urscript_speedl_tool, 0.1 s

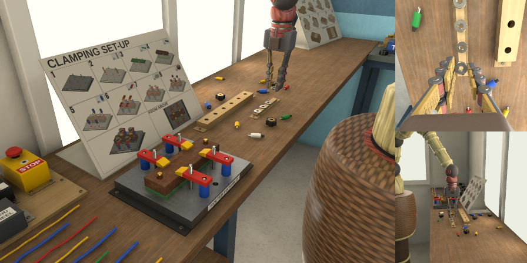R 260 382 1025, 0 100 1, -81 -1 59, 22. Base. Camera 460, 0 49 87, 100 1 0

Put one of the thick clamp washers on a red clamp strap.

speedl(in_tool([0.235, -0.033, -0.124, 0.00, 0.00, 0.00]), a=5)
rq_move(231)
set_base([0.000, 0.000, 0.00])
